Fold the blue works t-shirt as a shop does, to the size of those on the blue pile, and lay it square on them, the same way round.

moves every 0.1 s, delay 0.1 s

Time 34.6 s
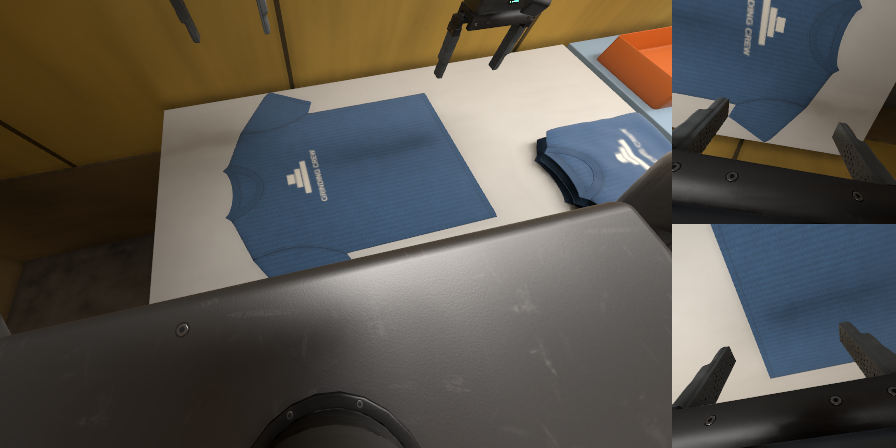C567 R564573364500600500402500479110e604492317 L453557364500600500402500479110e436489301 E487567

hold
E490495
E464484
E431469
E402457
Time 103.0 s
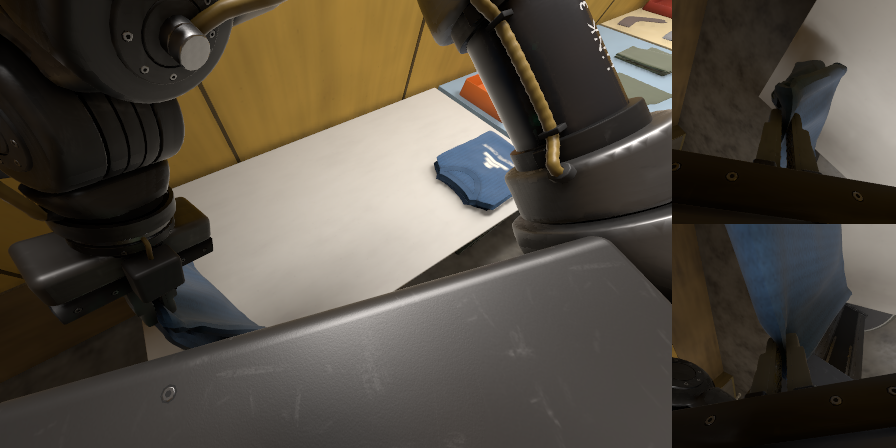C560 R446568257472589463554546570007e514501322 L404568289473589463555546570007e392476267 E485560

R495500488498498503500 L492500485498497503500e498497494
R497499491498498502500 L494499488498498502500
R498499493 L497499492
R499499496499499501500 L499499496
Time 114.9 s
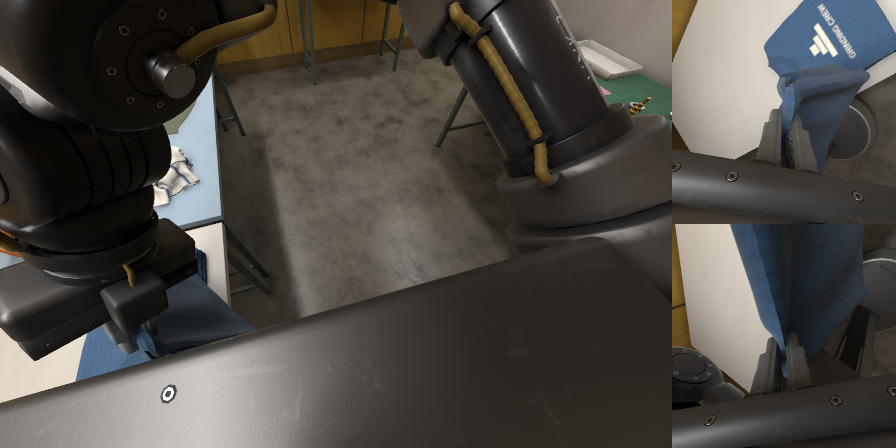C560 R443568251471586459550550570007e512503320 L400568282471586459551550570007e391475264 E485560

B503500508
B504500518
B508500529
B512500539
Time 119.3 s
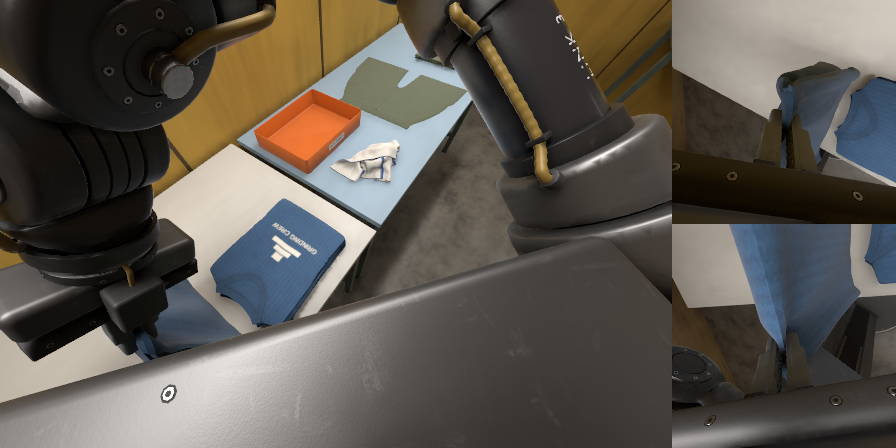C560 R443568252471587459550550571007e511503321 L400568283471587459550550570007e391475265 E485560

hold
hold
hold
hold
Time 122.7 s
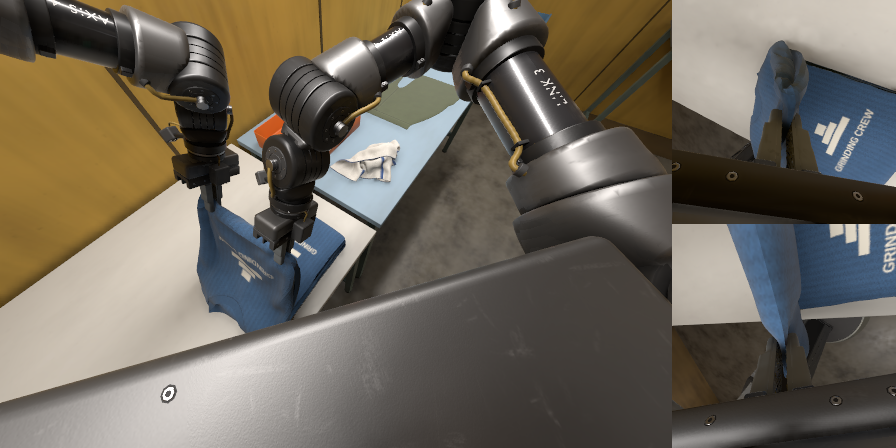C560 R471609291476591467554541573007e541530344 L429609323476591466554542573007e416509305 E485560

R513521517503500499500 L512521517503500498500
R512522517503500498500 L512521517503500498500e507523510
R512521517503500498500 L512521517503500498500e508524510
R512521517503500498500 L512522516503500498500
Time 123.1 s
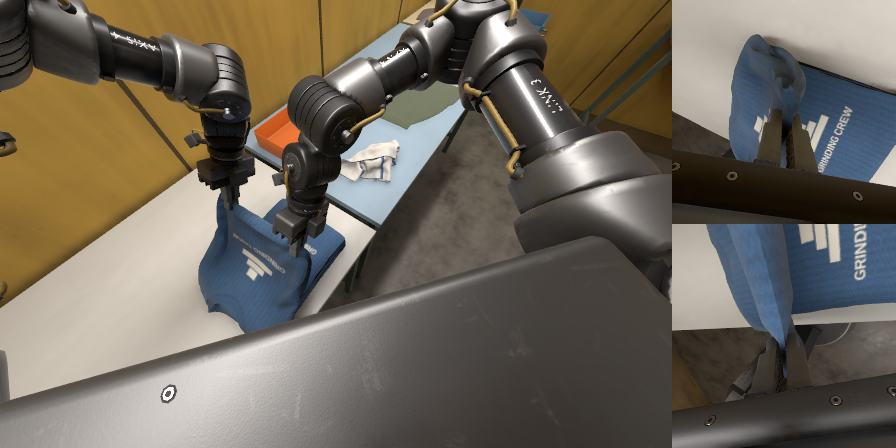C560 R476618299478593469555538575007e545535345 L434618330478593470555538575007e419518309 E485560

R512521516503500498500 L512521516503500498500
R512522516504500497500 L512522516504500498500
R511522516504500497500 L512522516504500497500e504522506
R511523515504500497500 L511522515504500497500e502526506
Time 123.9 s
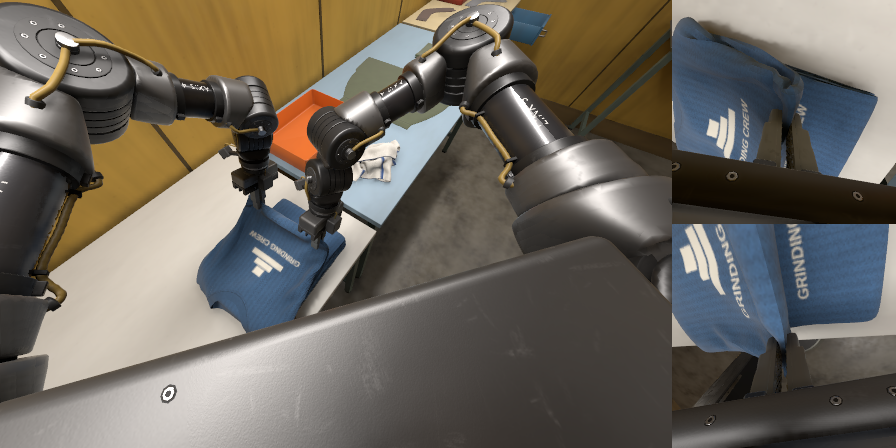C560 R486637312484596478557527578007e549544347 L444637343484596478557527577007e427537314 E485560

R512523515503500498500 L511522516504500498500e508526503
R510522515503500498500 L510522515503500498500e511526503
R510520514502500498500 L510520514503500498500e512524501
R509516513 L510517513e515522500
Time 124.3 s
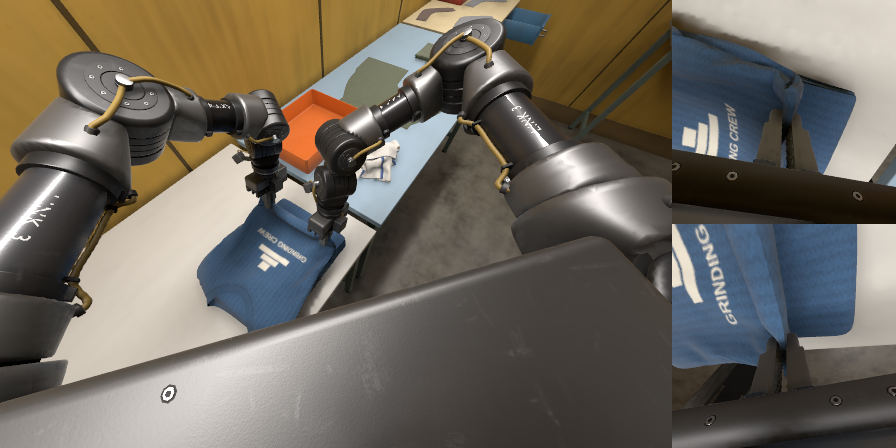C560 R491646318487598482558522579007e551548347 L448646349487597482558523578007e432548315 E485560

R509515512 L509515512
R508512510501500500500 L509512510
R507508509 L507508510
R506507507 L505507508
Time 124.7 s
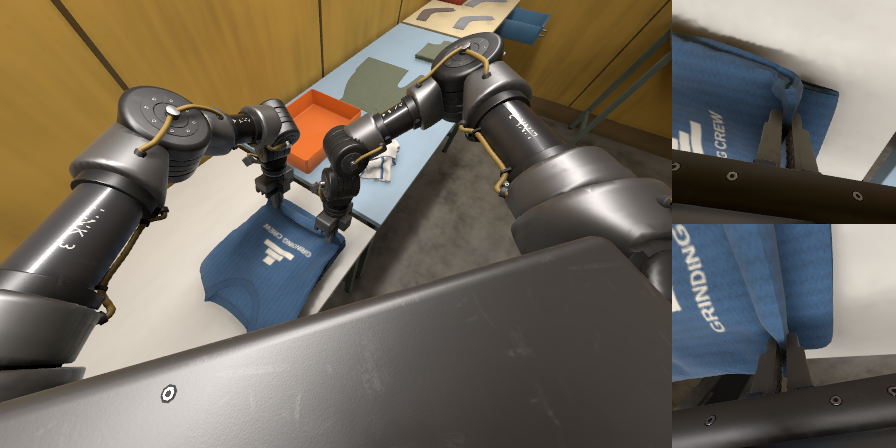C560 R494652322487598483558521579007e554552347 L451652354487598483558521579007e440555314 E485560

R504505506 L504505505
L502503503
R501501501501500499500 L501501502
hold
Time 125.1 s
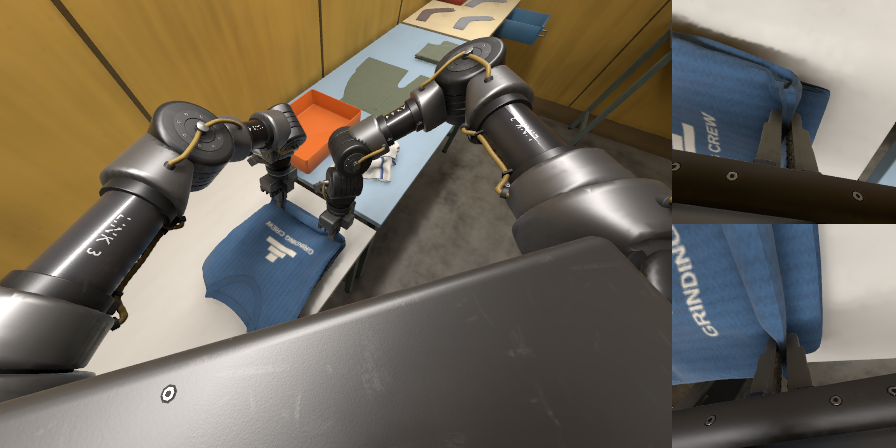C560 R495653324487598483558522579007e555552347 L453653356487598483558521579007e444558314 E485560

hold
hold
hold
hold
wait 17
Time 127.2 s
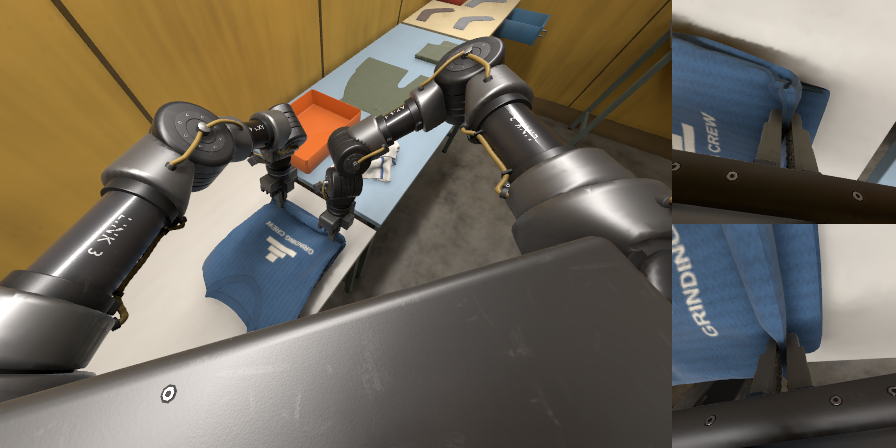C560 R496653324488598483558521579007e555552347 L453653356487598483558521579007e444557314 E485560

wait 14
R499499499 L499499499
R498496497500500500500 L498496498
R497493495 L496493496
R496491494500500500500 L495491494500500500500
R494488492 L494488492
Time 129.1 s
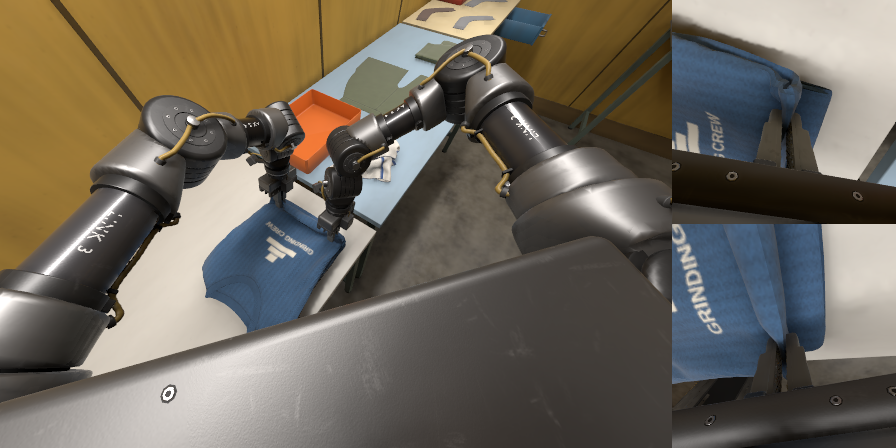C560 R495651323487598483558521579007e554551347 L452651354487598483558521579007e439554314 E485560

R492486490499500501500 L493486490499500500500
R491484488 L491483488499500501500
R491483487498500501500 L490483487498500501500
R489481485498500501500 L490481485498500501500
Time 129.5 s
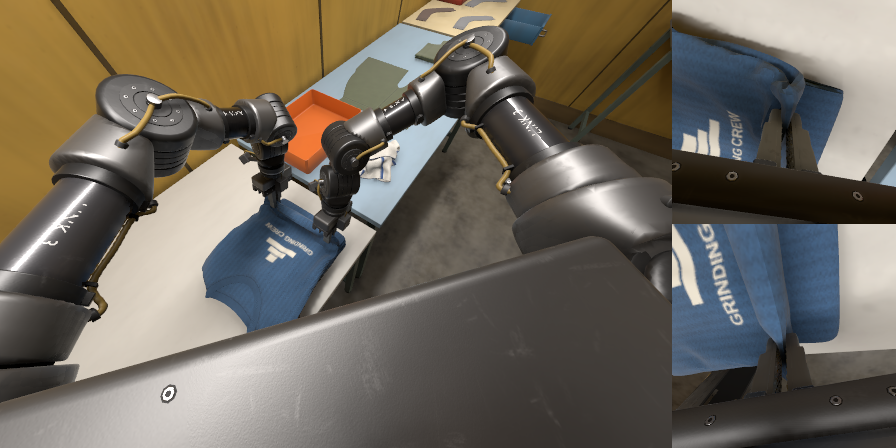C560 R492646319486597482558522578007e553548347 L449646351486598483558522578007e433549315 E485560

R488480484497500502500 L489480484497499502500
R488479484497500502500 L489479484497500502500
R489479484497500502500 L489479484496500502500e489478497
R489479484497500502500 L489479484496500502500e492477497
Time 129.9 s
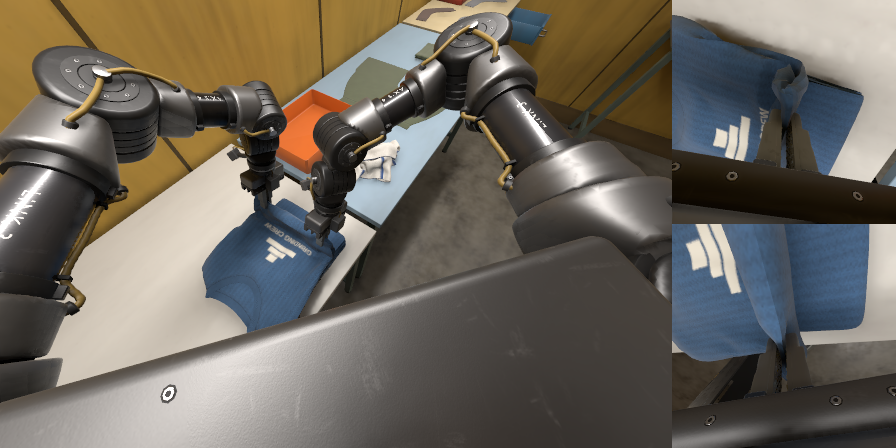C560 R487637313484596478557527577007e550543347 L444637344484596479557527578007e424539314 E485560

R489479484497500503500 L489479483496499502500e491477496
R487479485497500503500 L489479483496499502500
R488481484497500503500 L489480483496500502500e492479495
R487480484497500503500 L489479484497500502500e494477495
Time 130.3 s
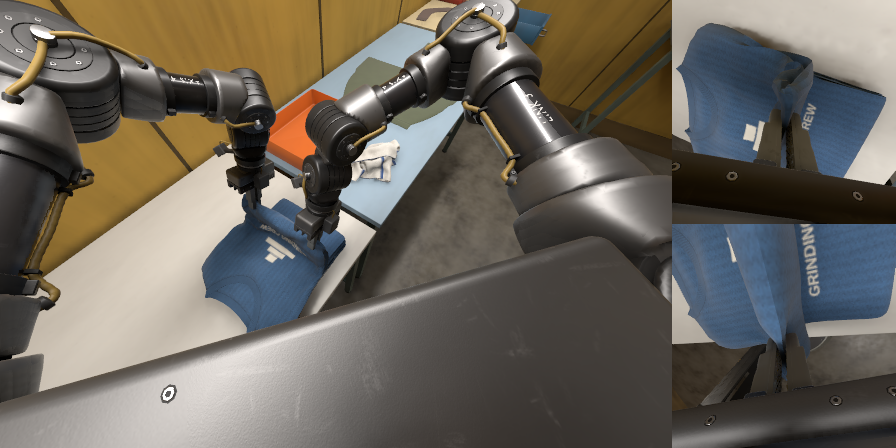C560 R482628306480595474556532576007e548539346 L439628337481595474556532576007e420529312 E485560

R488480484497500502500 L489480484497500501500e492478494
R488479484497500502500 L489480483497500501500e489482494
R488480484498500502500 L489480483497499501500e488483493
R487480484498500502500 L489480483497499501500e491480492
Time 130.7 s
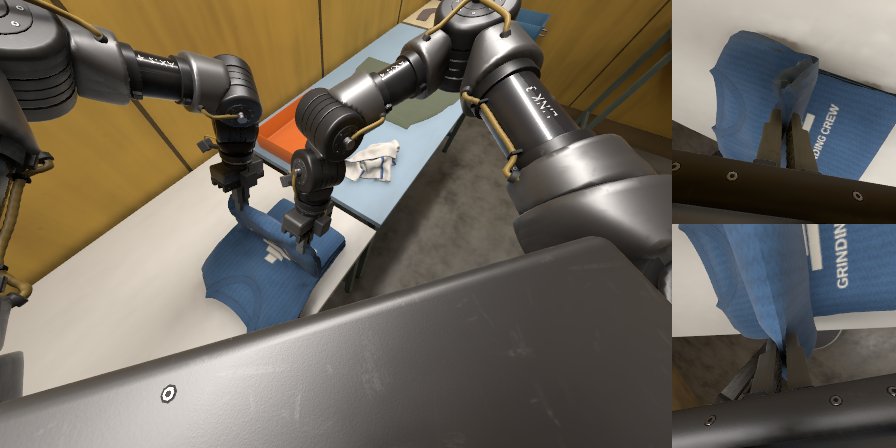C560 R477620300477593471555537575007e545535345 L435620330479593470555536575007e415521309 E485560

R487481484498500502500 L489481483497500501500e494477491
R487480484498500502500 L489480482497500501500
R487480484499500502500 L490479482
R487480485499500502500 L490480482498499500500
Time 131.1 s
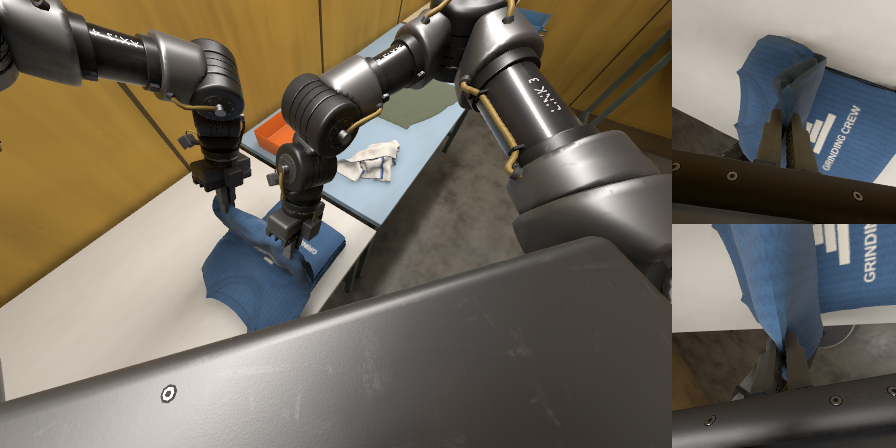C560 R472613294475592469554540574007e541532344 L431613324478592467555539574007e413514306 E485560

R486480484499501502500 L489480482497499500500
R486481484499501502500e488485494 L489481482
R487481485499500502500 L490480482497500501500
R487480485499500503500 L491480482e494480487
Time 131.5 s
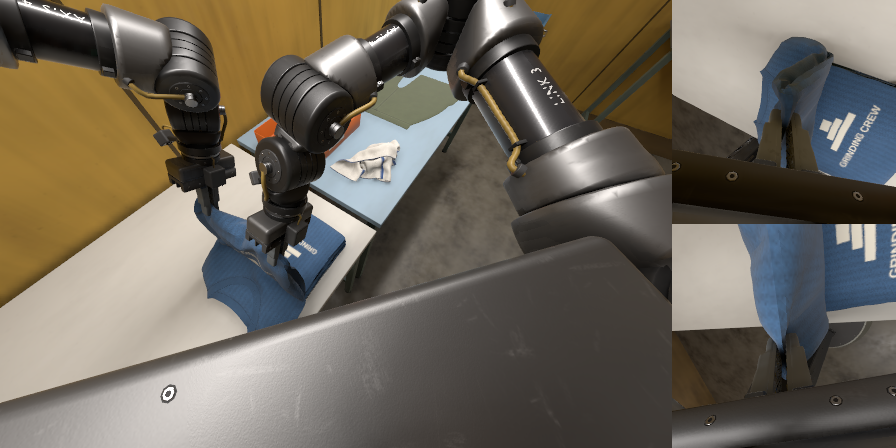C560 R466605288472591469554542573007e536526342 L427605317479591465554541573007e406508302 E485560

R486480484 L491480482497499500500e497476485
R486481484499501502500 L491481482e495479485
R485481485499501503500 L490481481497499500500
R485481485 L490481481497499500500
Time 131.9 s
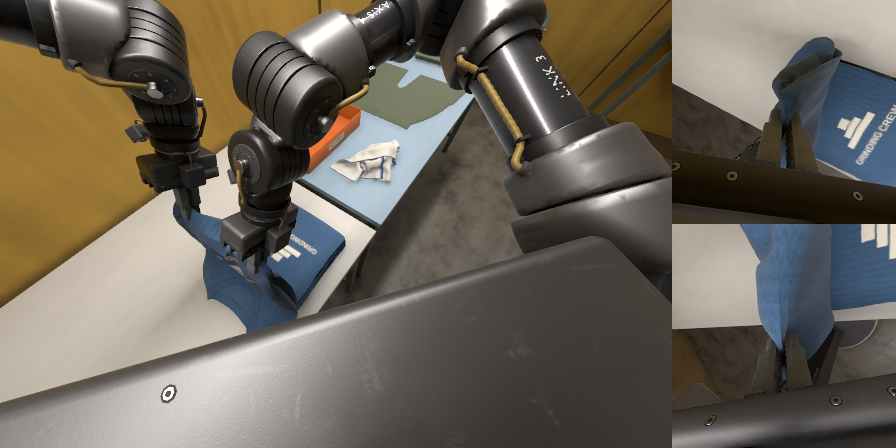C560 R460596281469589468553545572007e530520338 L422596309479590462553544572007e402497294 E485560

R485481486499500503500 L490481482497499500500
R486481485499501503500 L491481481497499500500
R486481485499501503500 L491481480497499500500
R485481485499501503500 L492481480496499500500
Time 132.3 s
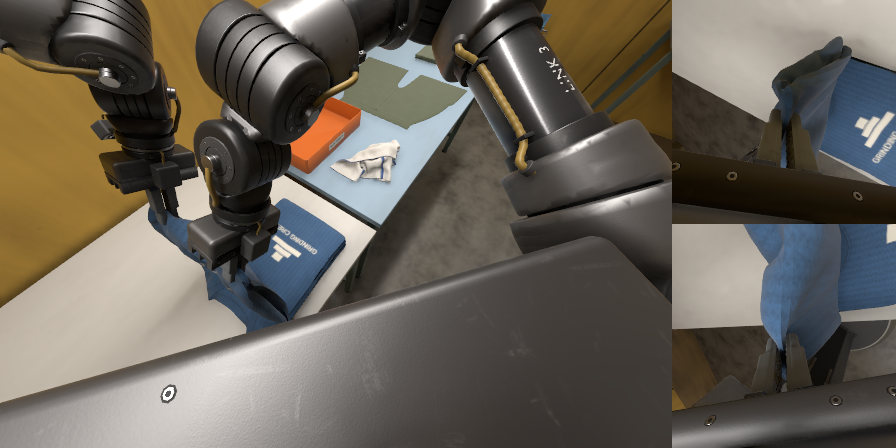C560 R454588275465588467552547571007e525515335 L418588301479588458552546571007e397492288 E485560

R484481485499501504500 L492481480496499500500
R484481486500501503500 L492481481497498499500e493486483
R485481486500501503500 L492481482497498499500e497482480
R486481487500502503500 L493481482498499499500e501480479
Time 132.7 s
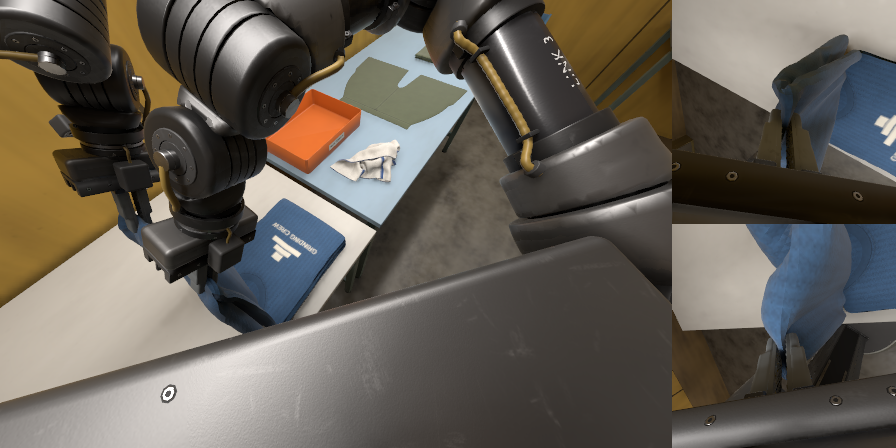C560 R447580269461586468551549570007e520510331 L414580293481587454551549571007e393486280 E485560

R488481488 L494481484498499499500e499482480
R490483490501501502500 L495482486
R490485492 L495485488499499499500
R491487494501501501500 L496487490499499499500
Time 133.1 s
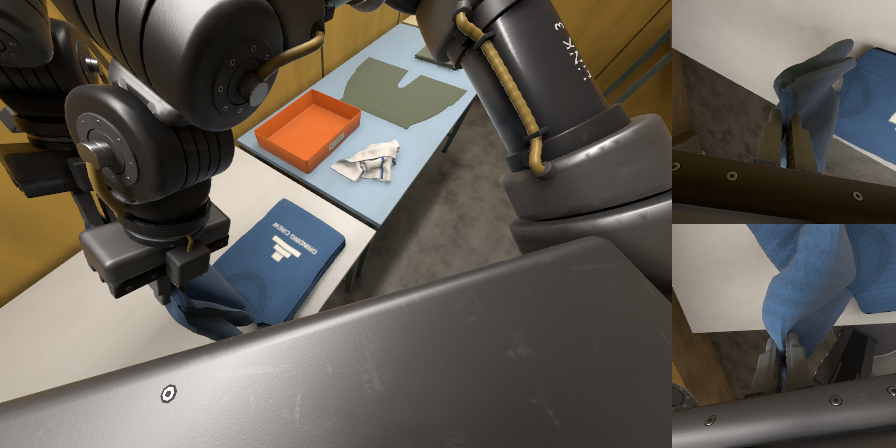C560 R442573264458585469551550570007e517505326 L412573287483586452551549570007e392480273 E485560

R493489495 L497489492499499499500
R496491496500500501500 L498491494498500499500
R497493497500500501500 L499493496
L500496498
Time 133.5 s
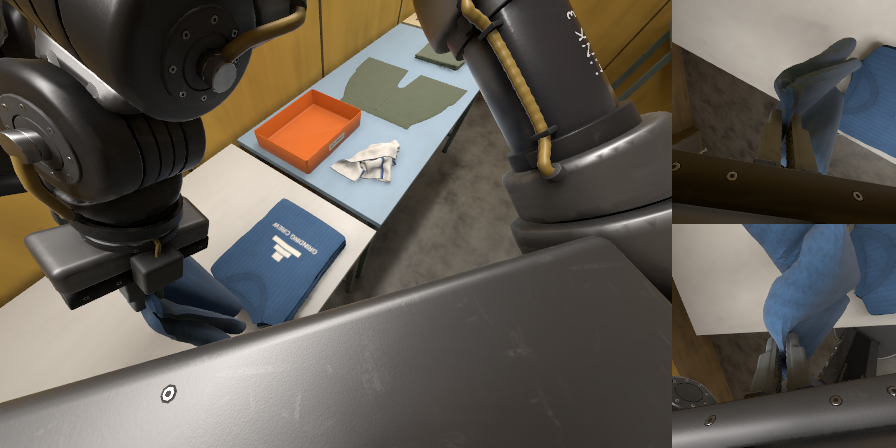C560 R439569262457585470551550570007e516502324 L410569284485586451552550570007e391478269 E485560

hold
hold
hold
hold
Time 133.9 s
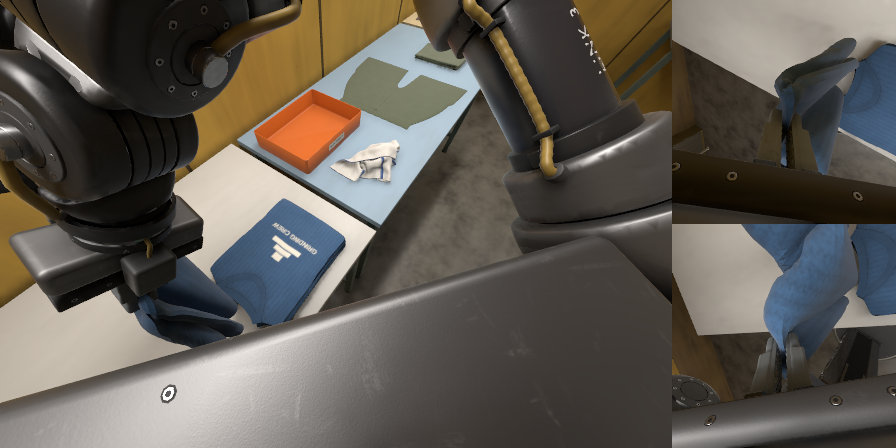C560 R439568262457585470551550570007e515502324 L410568283485585450552550570007e391478269 E485560

hold
hold
hold
hold
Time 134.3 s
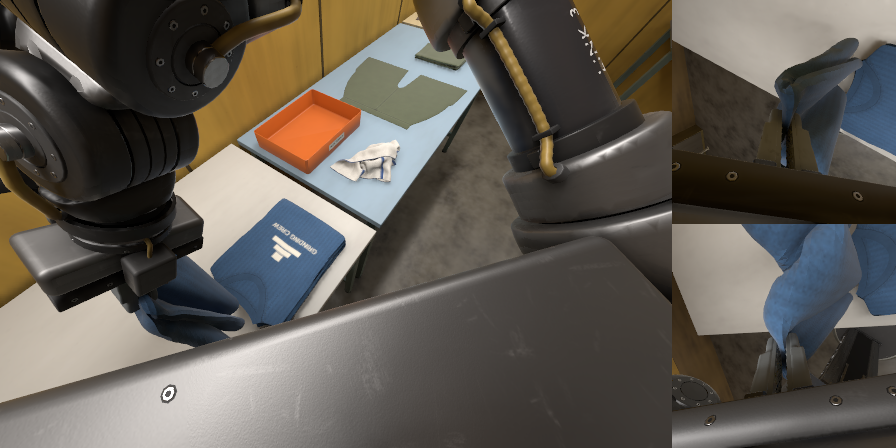C560 R439568262457585470551550570007e515502324 L410568283485585450552550570007e391478269 E485560

hold
hold
hold
hold
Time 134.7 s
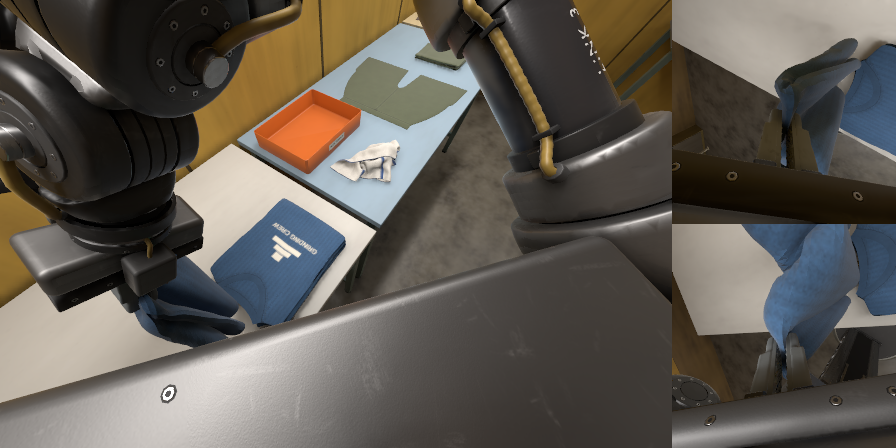C560 R439568262457585470551550570007e515502324 L410568283485585450552550570007e391478269 E485560

hold
hold
hold
hold
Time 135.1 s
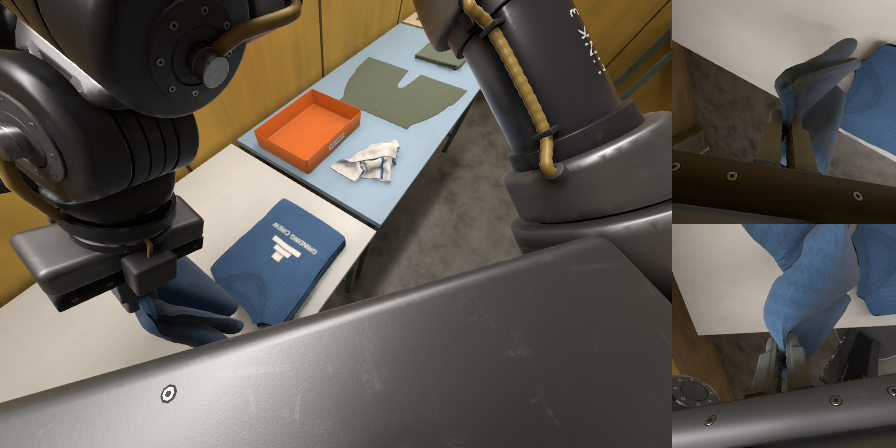C560 R439568262457585470551550570007e515502324 L410568283485585450552550570007e391478269 E485560

hold
hold
hold
hold
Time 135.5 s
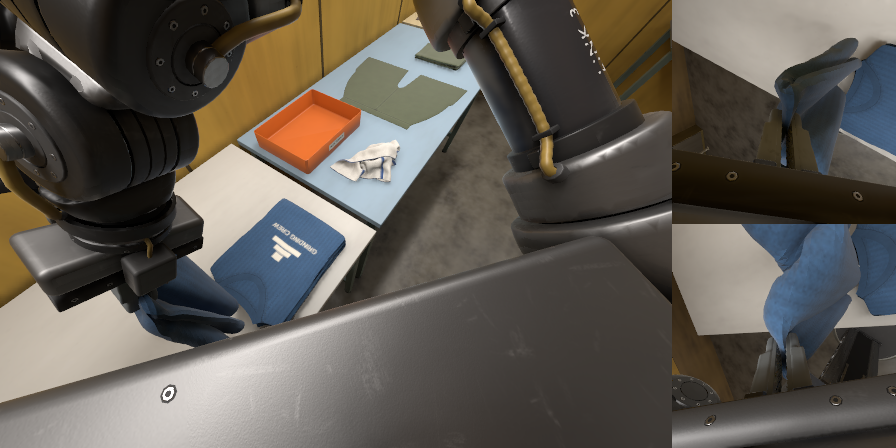C560 R439568262457585470551550570007e515502324 L410568283485585450552550570007e391478269 E485560

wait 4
R502499499 L499499501
R503499498 L498499502499499500500
R504499497501501501500 L496500503
R506500496 L495500504
R506500495 L495500504500500499500
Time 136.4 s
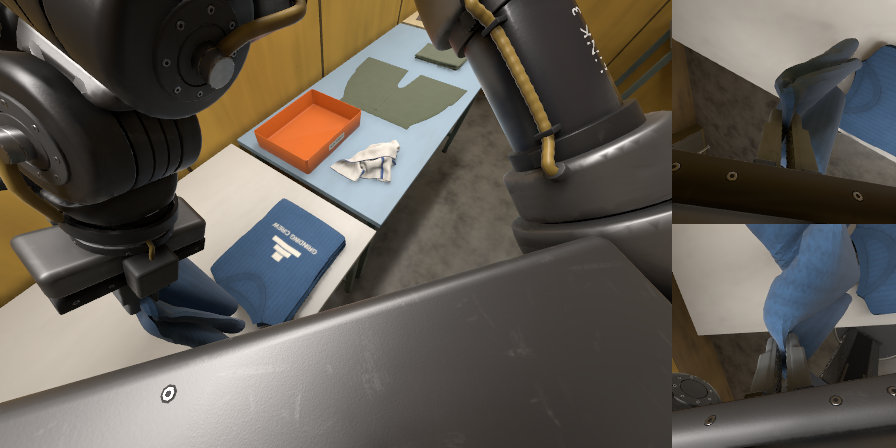C560 R440568261456585471552550570007e516501323 L409568284485585450551550570007e391478269 E485560

R506500496500500501500 L495500503
R506500496 L494500504
R506500496500501501500 L494499504499499500500
R506499496 L495499504
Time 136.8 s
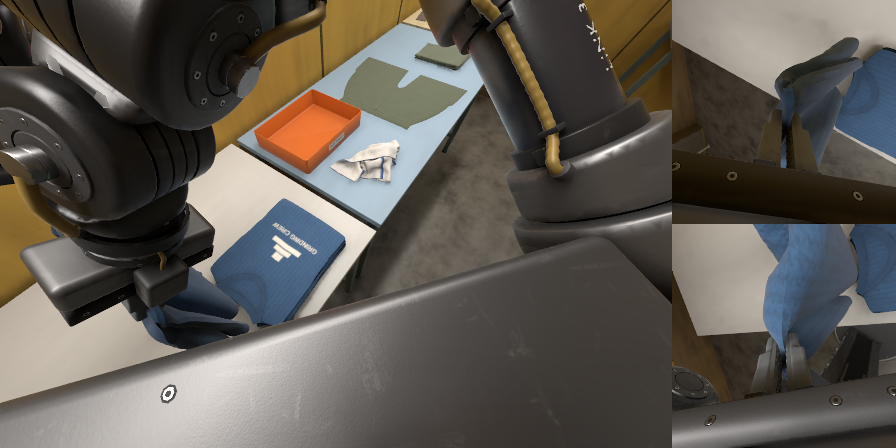C560 R442568259456585472551550570007e516501323 L406568286486585450552550570007e391478270 E485560

R506499496 L495500504
R505499496501500501500 L496500503499500499500
R504500497 L497500502
R502500498
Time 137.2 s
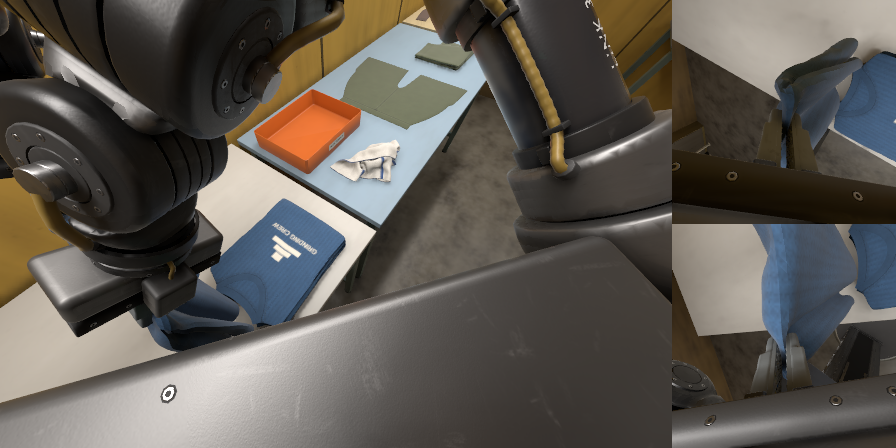C560 R445568258454585473551550570007e517500323 L404568287488585448552550570007e391479270 E485560

hold
hold
L500499500
hold
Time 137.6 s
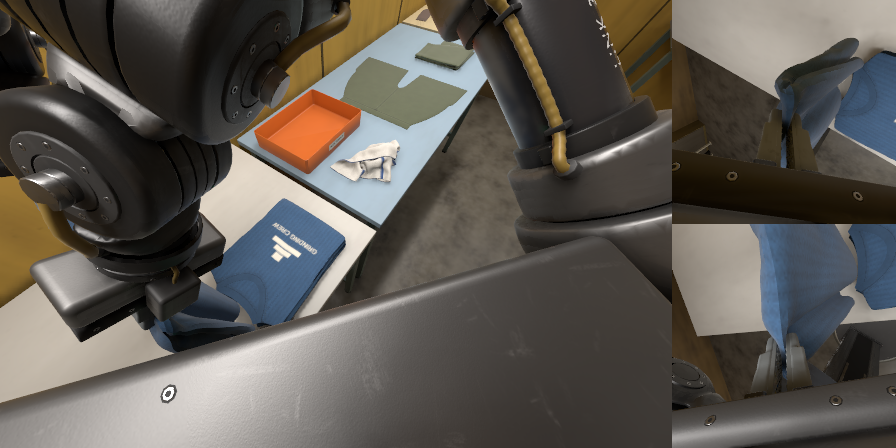C560 R445568258454585473551550570007e517500323 L404568287488585448552550570007e391479271 E485560

hold
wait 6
R500503499499500500500 L500503500500500501500
R501506500 L500507500501500501500
R501510500499499499500 L501511501501501501500
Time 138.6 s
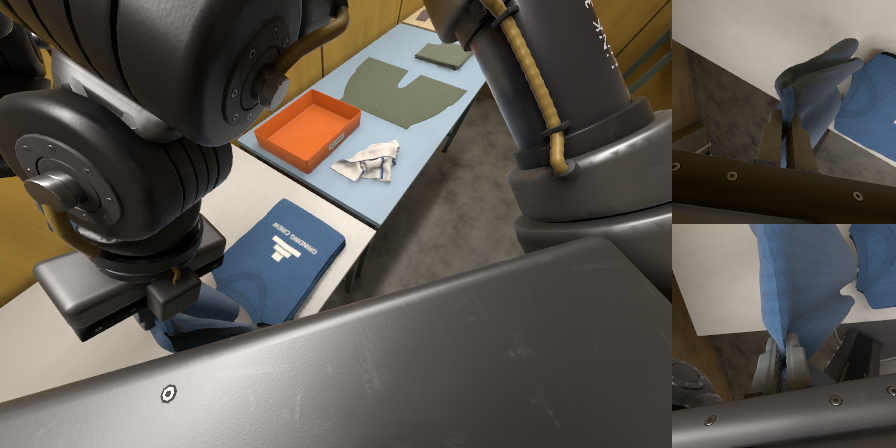C560 R445569258455585472551550570007e516501323 L404569288487585449551550570007e390480271 E485560

R501513500499499498500 L501513501501501501500
R501516501499498498500e496510503 L500515501501501502500
R502518502499498499500e498511505 L500518501501501502500
R503520503499499499500 L502520503501501502500
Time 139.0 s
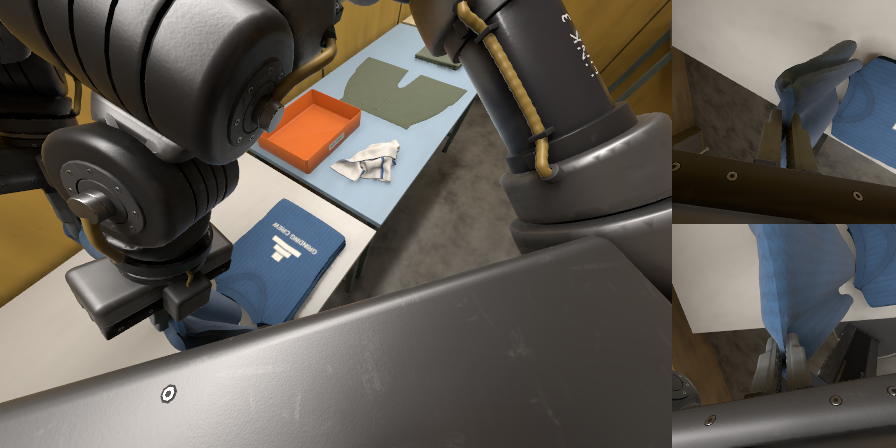C560 R445576258457586470551550570007e515505325 L404576288484585450551550570007e389483274 E485560

R504521504 L504521505e501511513
R507522509 L508522510e505512517
R511522514 L511522515
R514519518 L513519518
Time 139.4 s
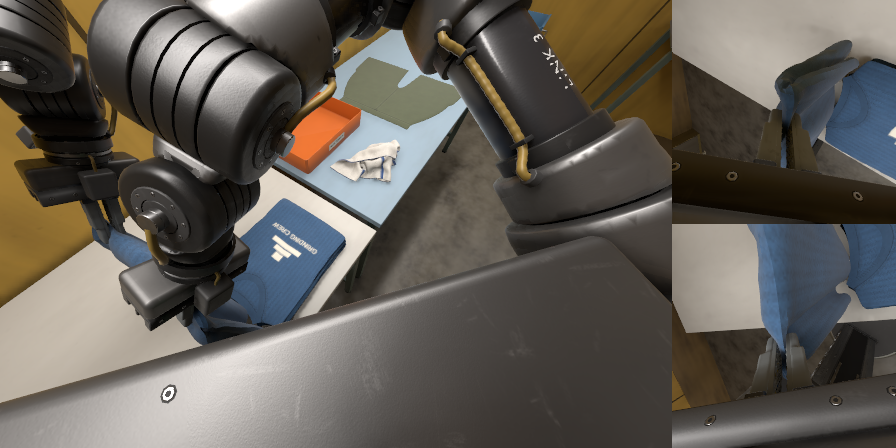C560 R448585261458586470551550570007e516512329 L407585292483585451551550570007e391488281 E485560

R515517520 L515517519
R515514521500500499500 L516513520501500499500
R516512521501500499500 L515511521502500499500
R516510521502500499500 L515511522503500499500
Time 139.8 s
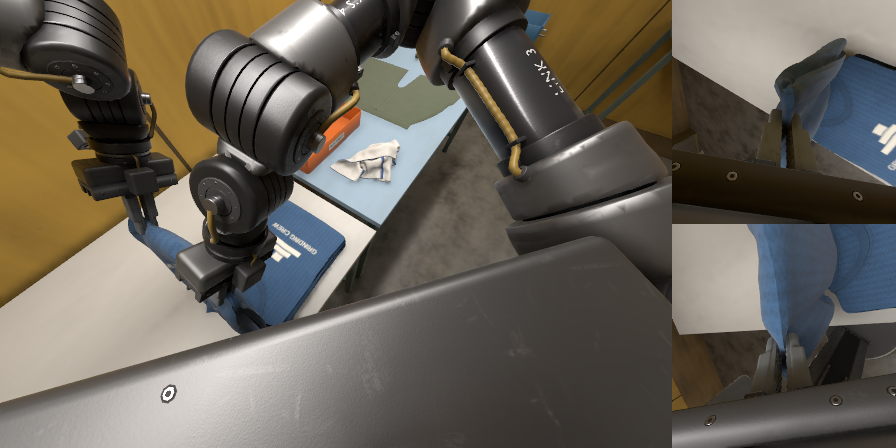C560 R453591268459586470552549570007e521516333 L412590299484586451552550570007e394493287 E485560

R516510522502500499500 L516511522502500498500
R516511522502500498500 L517511522502500498500
R516513522502500498500 L516512521502500499500
R515514520502500498500 L515514520502500499500
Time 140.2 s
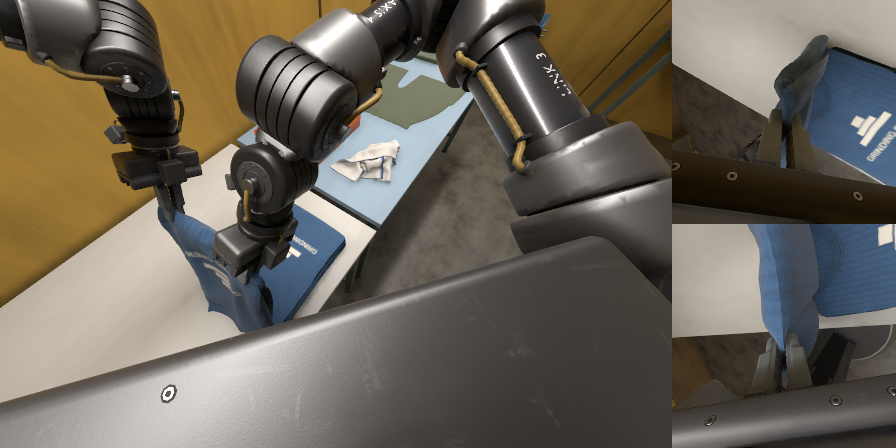C560 R461596279461588473553546571007e532521339 L420596309486588454553546572007e402499295 E485560

R514515518502500499500 L514516519502500499500
R514517518502500499500 L513517518502500499500
R513518518502500499500 L513518518502500499500
R513519518502500499500 L513518518502500498500
